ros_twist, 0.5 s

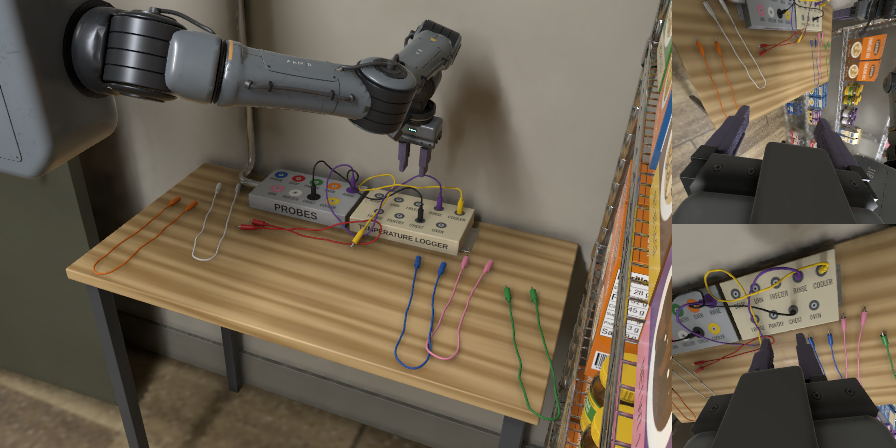R 562 -479 186, 13 5 -99, -7 -100 -6, 35. L 350 144 373, 3 -73 -68, -32 -65 69, 94. Base. Camera -647 -811 844, 77 33 -54, 39 -92 0

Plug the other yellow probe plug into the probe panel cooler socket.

right_twist: {linear: {x: -0.031, y: 0.110, z: -0.039}, angular: {x: 0.05, y: 0.55, z: -0.28}}
right_gripper: {position: 0.040}
left_twist: {linear: {x: 0.000, y: 0.000, z: 0.000}, angular: {x: 0.00, y: 0.00, z: 0.00}}
left_gripper: {position: 0.094}
cmd_vel: {linear: {x: 0.000, y: 0.000}, angular: {z: 0.000}}
